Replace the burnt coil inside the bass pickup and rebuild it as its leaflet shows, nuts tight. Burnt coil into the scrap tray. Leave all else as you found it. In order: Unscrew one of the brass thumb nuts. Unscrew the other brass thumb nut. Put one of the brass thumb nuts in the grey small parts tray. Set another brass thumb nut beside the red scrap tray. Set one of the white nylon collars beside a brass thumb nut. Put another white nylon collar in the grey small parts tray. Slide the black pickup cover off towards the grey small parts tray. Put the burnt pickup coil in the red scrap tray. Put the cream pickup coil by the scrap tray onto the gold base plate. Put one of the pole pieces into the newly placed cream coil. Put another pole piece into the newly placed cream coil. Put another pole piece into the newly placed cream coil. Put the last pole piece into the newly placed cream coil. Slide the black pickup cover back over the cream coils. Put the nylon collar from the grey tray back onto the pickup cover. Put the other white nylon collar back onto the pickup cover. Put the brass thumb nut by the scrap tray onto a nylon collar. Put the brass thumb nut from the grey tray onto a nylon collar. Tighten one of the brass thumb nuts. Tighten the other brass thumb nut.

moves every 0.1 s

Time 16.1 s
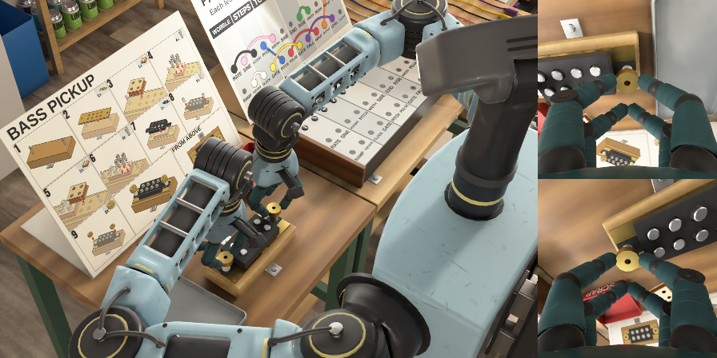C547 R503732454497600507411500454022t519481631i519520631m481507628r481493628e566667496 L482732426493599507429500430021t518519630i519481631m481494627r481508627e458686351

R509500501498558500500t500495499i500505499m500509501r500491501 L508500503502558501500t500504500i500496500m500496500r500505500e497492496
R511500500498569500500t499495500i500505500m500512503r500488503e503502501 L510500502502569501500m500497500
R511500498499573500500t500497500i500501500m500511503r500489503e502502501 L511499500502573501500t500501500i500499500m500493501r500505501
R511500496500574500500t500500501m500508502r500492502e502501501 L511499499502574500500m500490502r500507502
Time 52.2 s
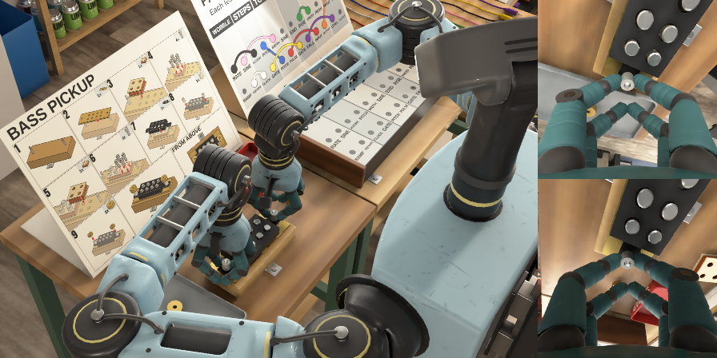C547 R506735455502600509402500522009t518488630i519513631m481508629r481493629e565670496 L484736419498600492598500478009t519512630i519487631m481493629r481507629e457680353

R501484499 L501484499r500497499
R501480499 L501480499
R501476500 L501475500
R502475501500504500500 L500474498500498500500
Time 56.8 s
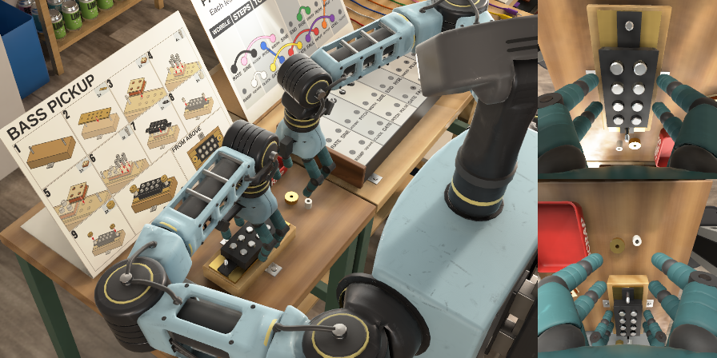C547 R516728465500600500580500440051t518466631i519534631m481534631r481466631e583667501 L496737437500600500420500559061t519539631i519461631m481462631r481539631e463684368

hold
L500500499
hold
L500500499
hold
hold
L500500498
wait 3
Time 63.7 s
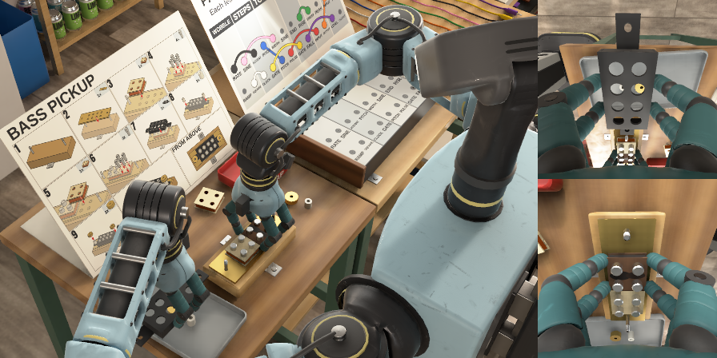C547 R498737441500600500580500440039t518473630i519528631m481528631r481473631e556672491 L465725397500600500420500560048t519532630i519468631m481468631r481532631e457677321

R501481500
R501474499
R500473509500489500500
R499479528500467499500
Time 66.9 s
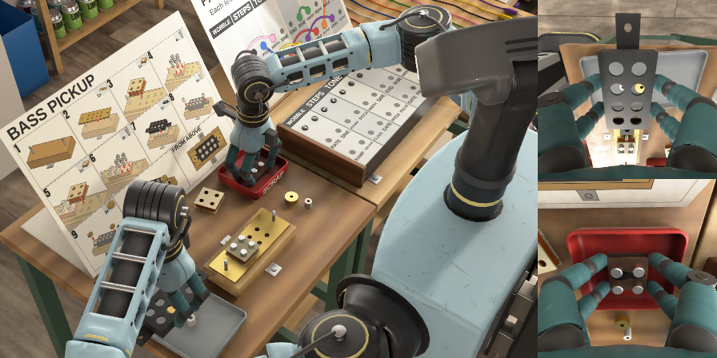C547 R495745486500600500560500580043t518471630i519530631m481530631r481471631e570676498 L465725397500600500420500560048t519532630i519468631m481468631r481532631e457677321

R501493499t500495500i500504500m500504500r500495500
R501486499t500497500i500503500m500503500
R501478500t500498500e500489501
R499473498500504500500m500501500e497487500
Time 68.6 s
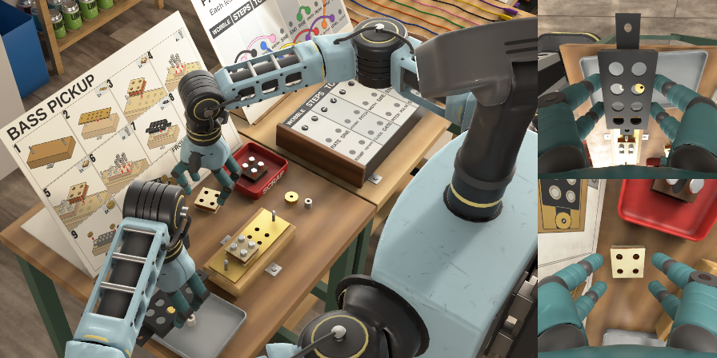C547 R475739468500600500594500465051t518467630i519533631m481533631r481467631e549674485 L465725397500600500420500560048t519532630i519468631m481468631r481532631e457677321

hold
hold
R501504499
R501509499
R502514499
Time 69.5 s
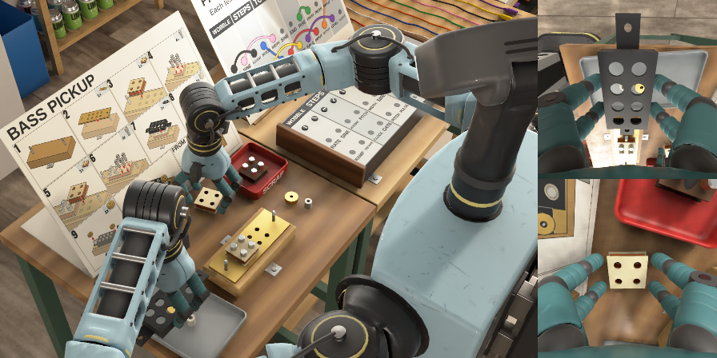C547 R475746468500600500594500465051t518467630i519533631m481533631r481467631e549677485 L465725397500600500420500560048t519532630i519468631m481468631r481532631e457677321

hold
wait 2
Rt500504500i500495500m500495500r500505500
hold
Rt500504500i500495500r500505500
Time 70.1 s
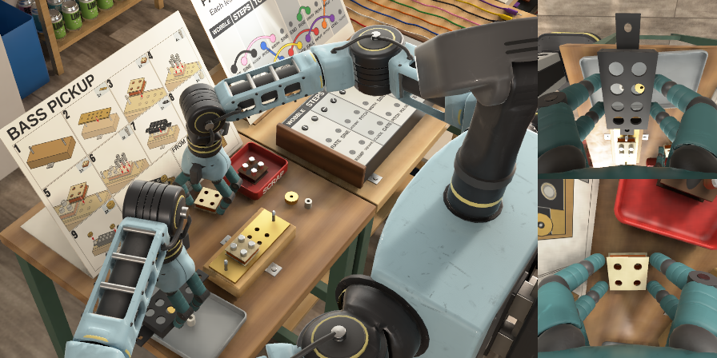C547 R475746468500600500594500465045t518469630i519531631m481531631r481469631e549677485 L465725397500600500420500560048t519532630i519468631m481468631r481532631e457677321

Rt500504500i500495500m500495500r500505500
Rt500504500i500495500r500505500
Rt500501501i500497500m500498500r500502500 Lt500489498i500520494
Rt500505499i500491498m500492498r500509498
Rt500509498i500485496m500485496r500515496
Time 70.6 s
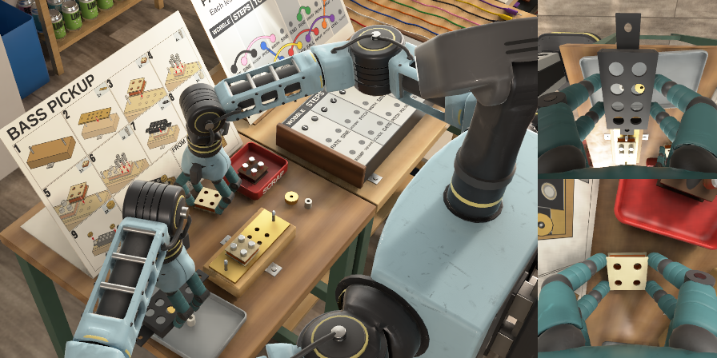C547 R475746468500600500594500465041t518471631i519528631m481529631r481472631e549677485 L465725397500600500420500560048t519532630i519468631m481468631r481532631e457677321

R501498500t500511497i500483495m500483496r500517495
R501489500
R502478499500501500500
R506467494500504500500t500509498
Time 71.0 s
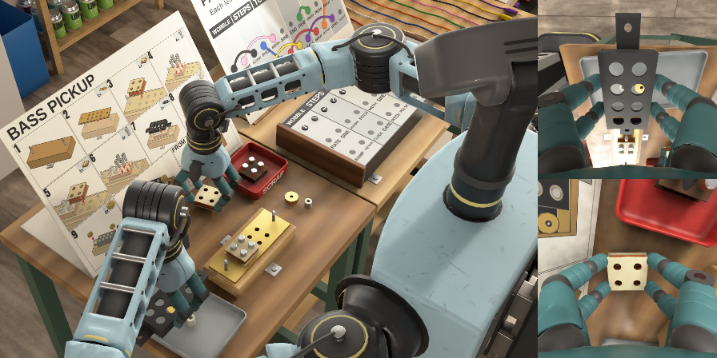C547 R475743468500600500594500465039t518473630i519528631m481528631r481473631e549676485 L465725397500600500420500560048t519532630i519468630m481468631r481532631e457677321

R512461487500508500500
R523461474500510500500
R534465462500511500500
R542474453500512499500
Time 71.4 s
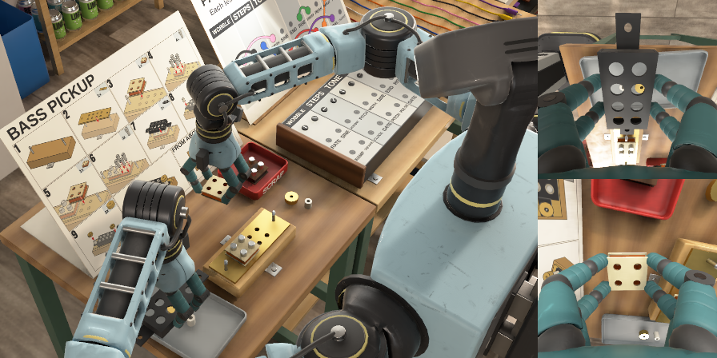C547 R481731461499600500589501455039t518473631i519528631m481528631r481473631e553670489 L465725397500600500420500560048t519532630i519468630m481468631r481532631e457677321

R545484450500512499500
R543494452499512499500
R537503459499511499500e503500502
R525510473499508499500e500502500
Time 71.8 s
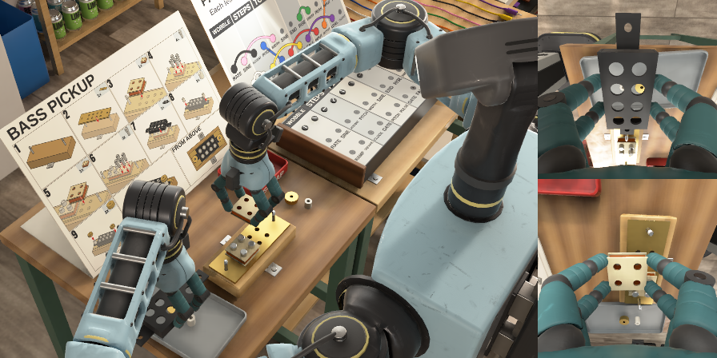C547 R495727444499600501582501443039t518473631i519528631m481528631r481473631e556668491 L465725397500600500420500559048t519532630i519468630m481468631r481532631e457677321

R513513487
R505510495
hold
hold
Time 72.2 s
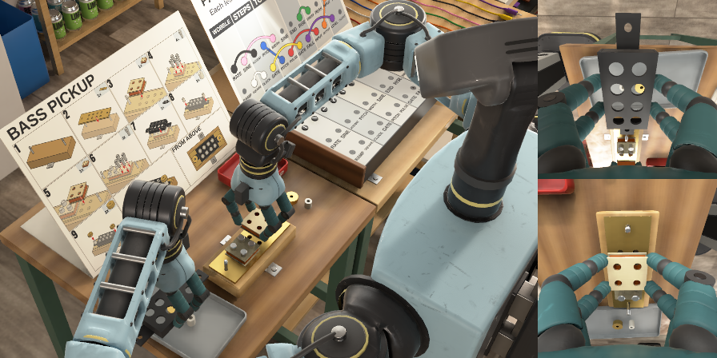C547 R498731441500600500580500440039t518473631i519528631m481528631r481473631e556669491 L465725397500600500420500560048t519532630i519468630m481468631r481532631e457677321

R502500500
hold
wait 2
R501501500
R501503500
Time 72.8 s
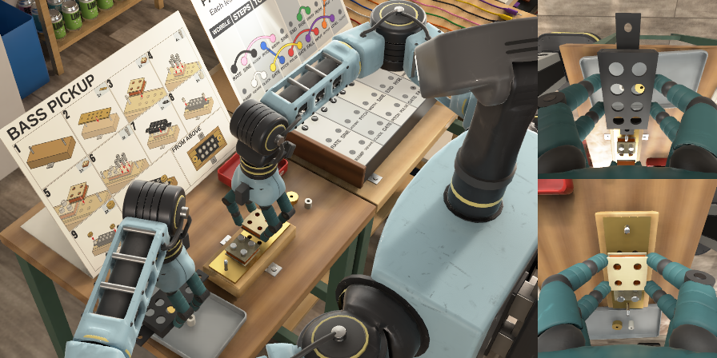C547 R499731441500600500580500440039t518473631i519528631m481528631r481473631e556670491 L465725397500600500420500560048t519532630i519468630m481468631r481532631e457677321

R501506500
R501509500
R501511500
R501512500
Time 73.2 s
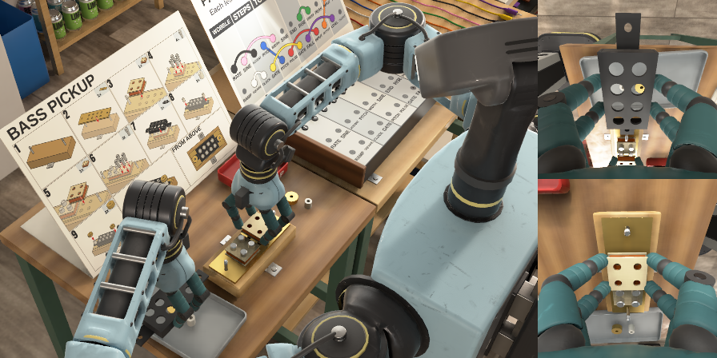C547 R498734441500600500580500440039t518473631i519528631m481528631r481473631e556671491 L465725397500600500420500560048t519532630i519468630m481468631r481532631e457677321

R501510499
R501507499
R501505499
hold
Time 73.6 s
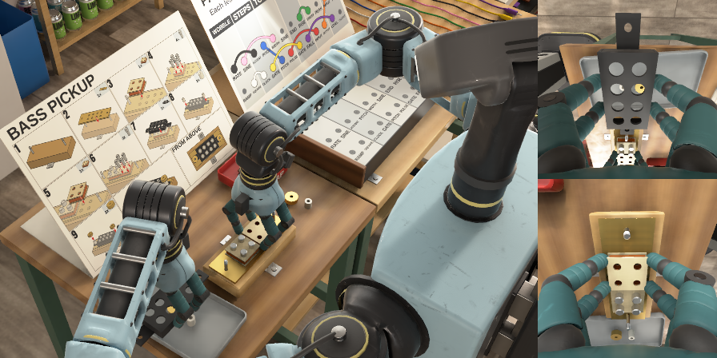C547 R498737441500600500580500440039t518473631i519528631m481528631r481473631e556672491 L465725397500600500420500560048t519532630i519468630m481468631r481532631e457677321

hold
R501500500
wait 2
Rt500505499i500492498m500492498r500508498
Rt500499500i500499500m500499500r500499500
Rt500498500i500502500m500502500r500498500
R501499499t500496500i500504500m500504500r500496500
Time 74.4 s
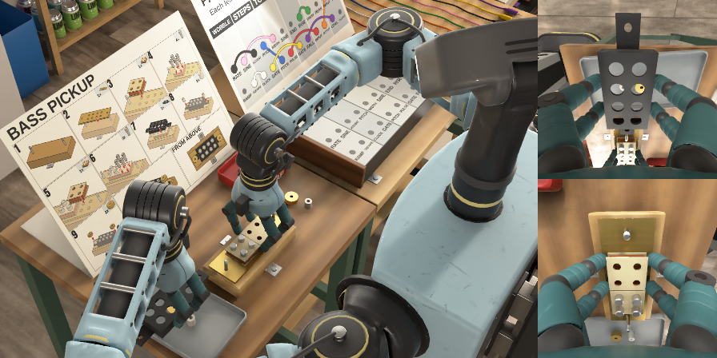C547 R498738441500600500580500440043t518471631i519529631m481529631r481470631e556673491 L465725397500600500420500560048t519532630i519468630m481468631r481532631e457677321

R501494499
R501488500
R501481500i500502500m500502500r500498500
R501479500t500499500
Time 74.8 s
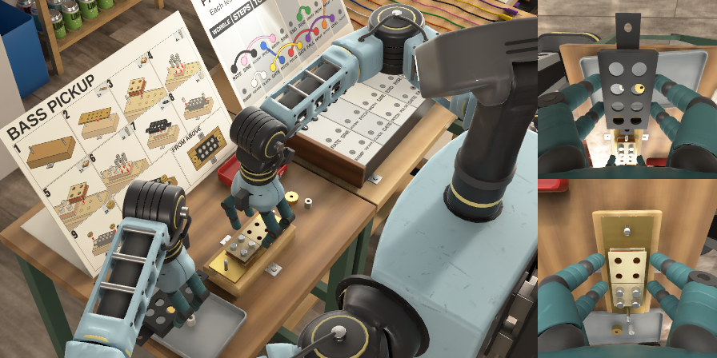C547 R498733441500600500580500440048t518468631i519532631m481532631r481468631e556671491 L465725397500600500420500560048t519532630i519468630m481468631r481532631e457677321

R501484500
R501491500
hold
hold
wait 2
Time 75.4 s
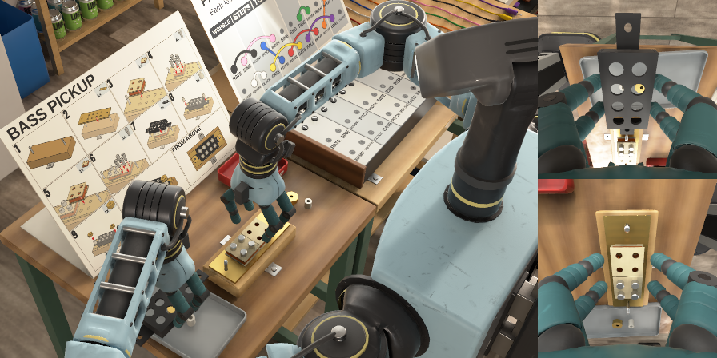C547 R498730441500600500580500440049t518468631i519533631m481533631r481467631e556669491 L465725397500600500420500560048t519532630i519468630m481468631r481532631e457677321

R501497512498491501500t500505500i500494500m500494500r500506500
R500494525495483503500t500511500i500488500m500488500r500512500
R500493538493476504500t500512500i500488500
R500493546492474504500t500511500i500488500m500488500r500512500
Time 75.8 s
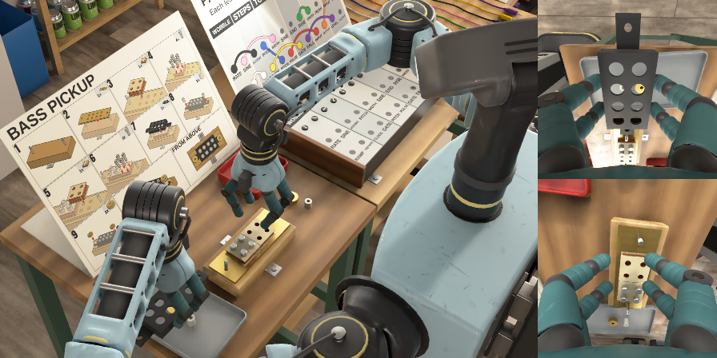C547 R498729448498600495589500454031t518477631i519524631m481524631r481476631e562670494 L465725397500600500420500560048t519532630i519468630m481468631r481532631e457677321

R499494552492474503500t500502500i500496499m500496499r500504499
R498497555492474503500t500505499i500491498m500491498r500509498
R498501555492474502500t500500501i500499500m500499500r500501500
R499507552492474502500t500504499i500493498m500494498r500506498
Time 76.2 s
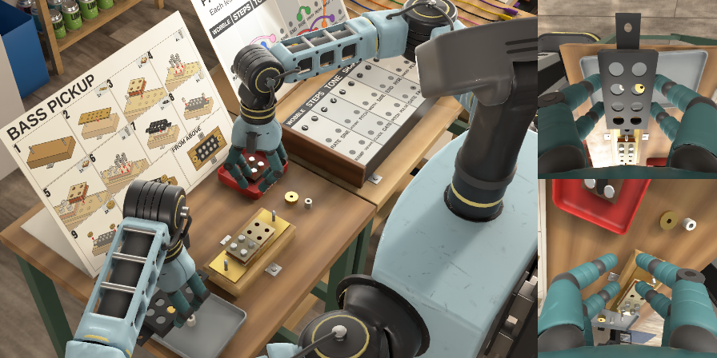C547 R497728466498599484599499483017t518482630i519516630m481516630r481484630e571671498 L465725397500600500420500560048t519532630i519468630m481468631r481532631e457677321

R500514542492474501500t500502501i500500501m500500501r500500501
R500520531492475501500t500503499i500496499m500497499r500503499
R501520517495482501500t500500501i500502502m500501502r500499502
R501516507t500503499i500496499m500496499r500504499
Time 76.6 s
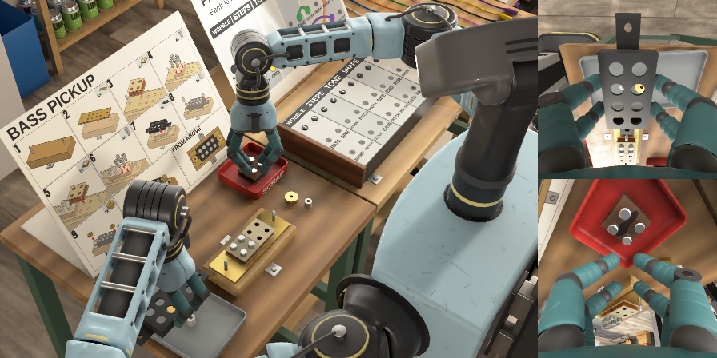C547 R497733478503597474599500512013t518485630i519514630m481515630r481485630e571675498 L465725397500600500420500560048t519532630i519468630m481468631r481532631e457677321

R501509501t500499501i500502501m500502501r500497501
R501504500r500498501
hold
Rm500501501r500499501
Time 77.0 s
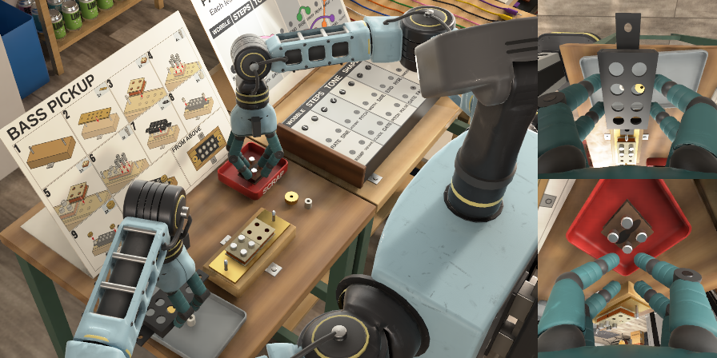C547 R497736478504597474599500515015t518484631i519515631m481516631r481484631e571676498 L465725397500600500420500560048t519532630i519468630m481468631r481532631e457677321

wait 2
R501502500
R501506500
R501511500
R501513499
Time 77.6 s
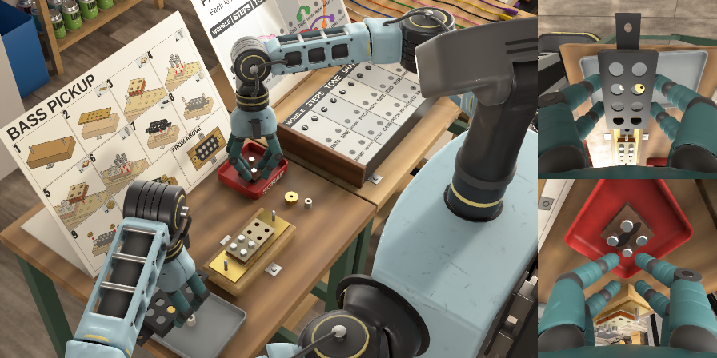C547 R497738479504597474599500515016t518484631i519515631m481516631r481484631e571677498 L465725397500600500420500560048t519532630i519468630m481468631r481532631e457677321

R501510499
hold
hold
R501500500
hold
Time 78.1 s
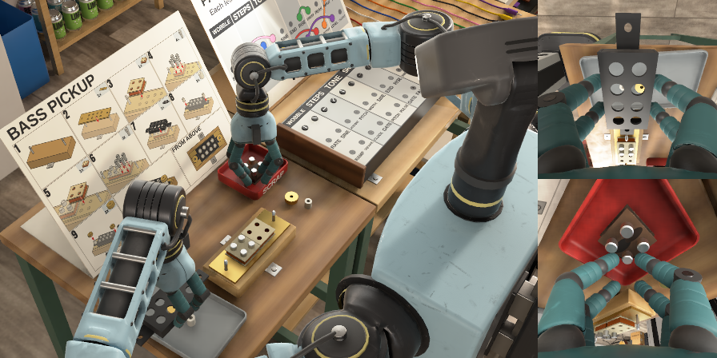C547 R497741479503597474599500515016t518484631i519516631m481516631r481484631e571678498 L465725397500600500420500560048t519532630i519468630m481468631r481532631e457677321

hold
Rt500502499i500498499m500497499r500503499
Rt500506498i500493498m500492497r500508497
Rt500502499i500499499m500498499r500502499
Rt500503499i500495498m500495498r500505498
Rt500505498i500491497m500492497r500508497
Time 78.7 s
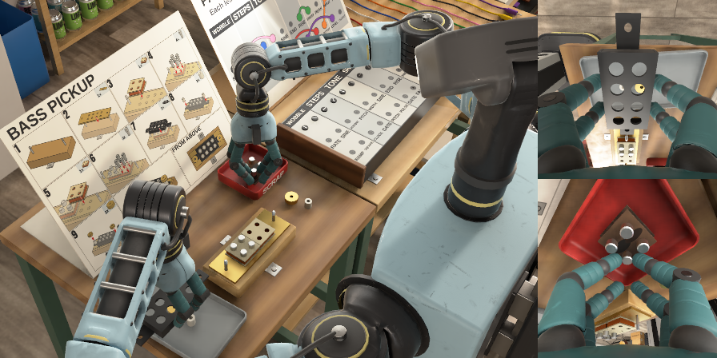C547 R497741479503597474599500515010t518487630i519513630m481512630r481488630e571678498 L465725397500600500420500560048t519532630i519468630m481468631r481532631e457677321

Rt500507497i500489496m500490496r500510496
R501497499
R501493499t500507498m500495498r500505498
R501487499
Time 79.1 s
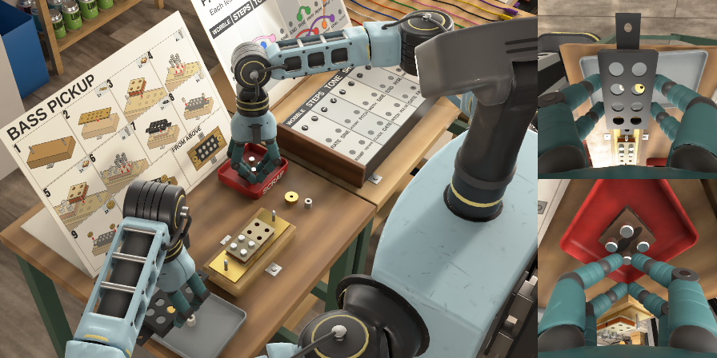C547 R497740479503597474599500515007t518488630i519511630m481506628r481493628e571678498 L465725397500600500420500560048t519532630i519468630m481468631r481532631e457677321

R501482500
R501479500
R501476500
R502474492500500499500
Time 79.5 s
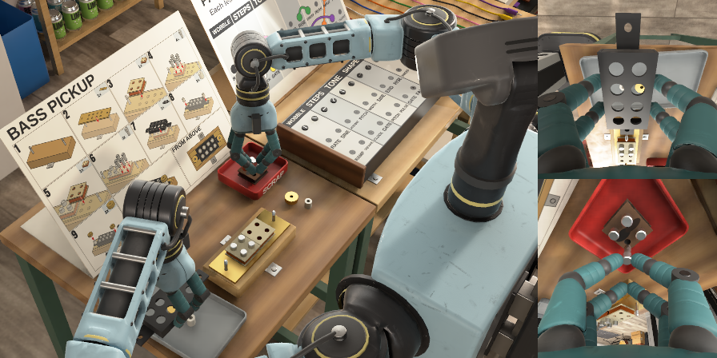C547 R497733479503597474599501514007t518488630i519511630m481506628r481493628e571675498 L465725397500600500420500560048t519532630i519468630m481468631r481532631e457677321

R504474478e497488500
R506477460e498488500
R509483444
R510489434
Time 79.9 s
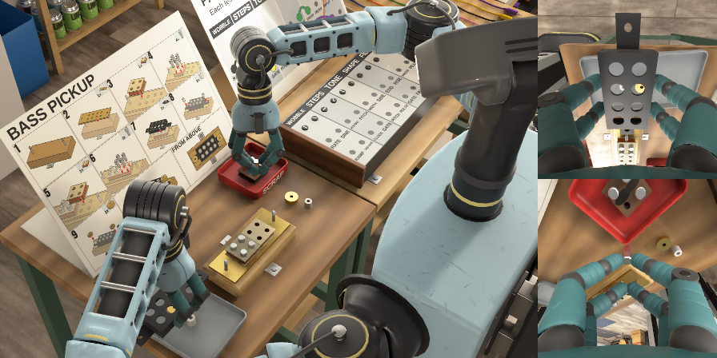C547 R498725468504597475599500514007t518488630i519511630m481506628r481493628e571671498 L465725397500600500420500560048t519532630i519468630m481468631r481532631e457677321

R511494429
R511498432
R511502438
R509507454
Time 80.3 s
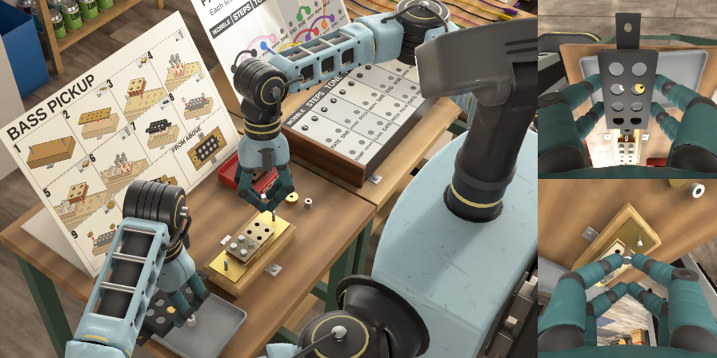C547 R502724444504597475599500514007t518488630i519511630m481506628r481493628e566671496 L465725397500600500420500560048t519532630i519468630m481468631r481532631e457677321

R506511473
R503512489
hold
hold
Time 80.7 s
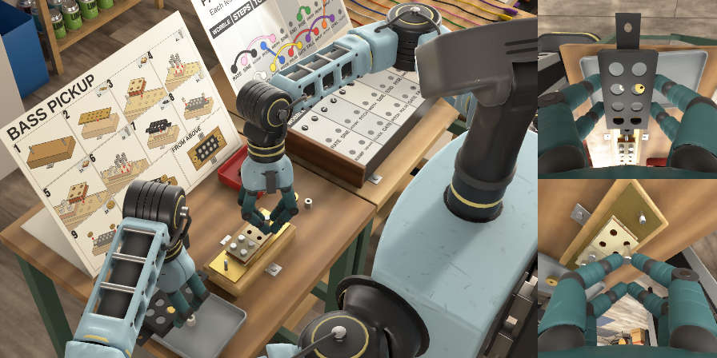C547 R503728438504597475599499514007t518488630i519511630m481506628r481493628e564673495 L465725397500600500420500560048t519532630i519468630m481468631r481532631e457677321

hold
hold
hold
R500500500
hold
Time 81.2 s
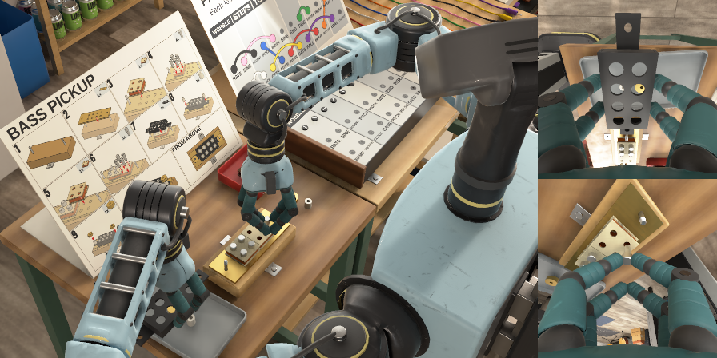C547 R503728438504597474599499514007t518488630i519511630m481506628r481493628e564673495 L465725397500600500420500560048t519532630i519468630m481468631r481532631e457677321

R500501500
R501502499
R501504499
R501505500
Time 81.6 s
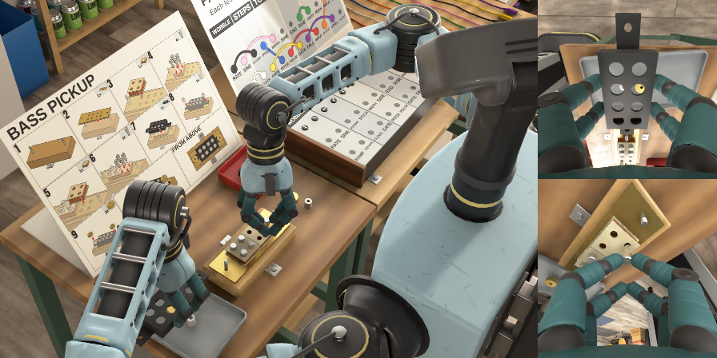C547 R503729438504597474599499514007t518488630i519511630m481506628r481493628e564674495 L465725397500600500420500560048t519532630i519468630m481468631r481532631e457677321

R501506500
R501506500
R501506500
R501506500
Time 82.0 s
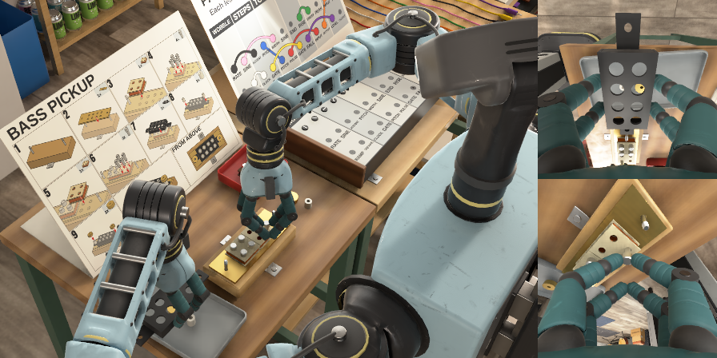C547 R503731438504597474599500514007t518488630i519511630m481506628r481493628e564675495 L465725397500600500420500560048t519532630i519468630m481468631r481532631e457677321

R502506500
R502506500
hold
hold
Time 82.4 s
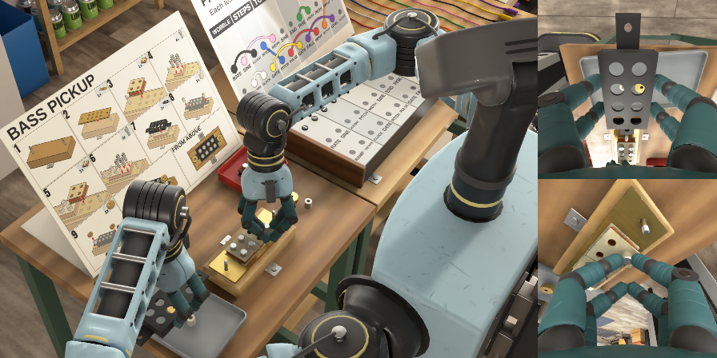C547 R503733438504597474599499514007t518488630i519511630m481506628r481493628e564675495 L465725397500600500420500560048t519532630i519468630m481468631r481532631e457677321

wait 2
Rt500503499i500495498m500498499r500502499
Rt500500499i500499500m500501500r500501500
Rt500498500i500502500m500502500r500498500
R501498499
R501492499
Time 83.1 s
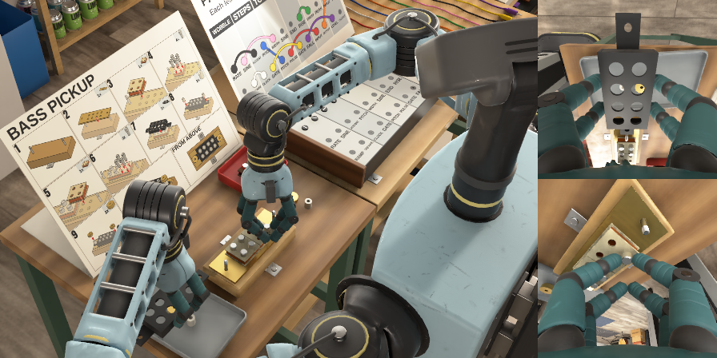C547 R503733438504597474599499514011t518486630i519513630m481508628r481492628e564675495 L465725397500600500420500560048t519532630i519468630m481468631r481532631e457677321

R500485502500503501500
R494483518500518501500m500502501r500498501
R488486537500535500500t500499501i500501501m500505502r500495502
R483492557500548500500t500498501i500502501m500506503r500494503
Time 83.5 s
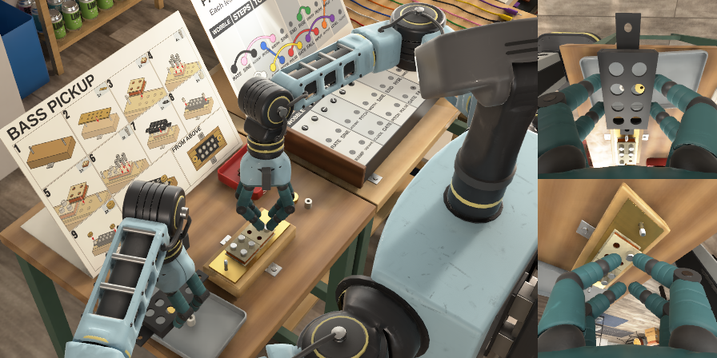C547 R501728443499597474600500496011t518486630i519513630m481509629r481490629e567673497 L465725397500600500420500560048t519532630i519468630m481468631r481532631e457677321

R479497571500553500500m500506502r500495502
R478502578500554500500r500496501
R478507579500554500500i500501501e516496505
R481514571501554500500e511499503
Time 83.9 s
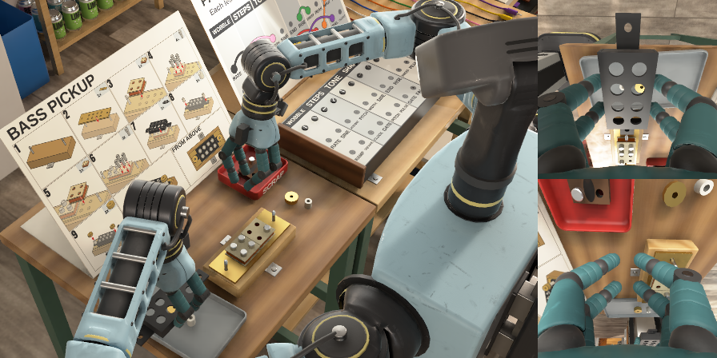C547 R492729468484597479578499438015t518484631i519515631m481515630r481485630e575673500 L465725397500600500420500560048t519532630i519468630m481468631r481532631e457677321

R485519559501552501500i500501500
R491520538501537501500
R496516519r500500501
hold
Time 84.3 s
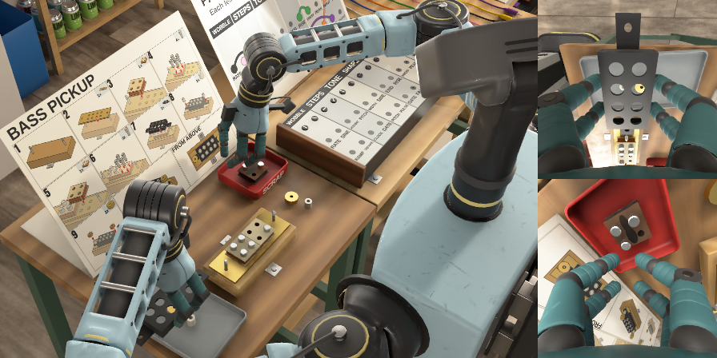C547 R488735484476596489541499409015t518484631i519516631m481515631r481484631e577674500 L465725397500600500420500560048t519532630i519468630m481468631r481532631e457677321

R501504500
R501501499501500500500
hold
hold
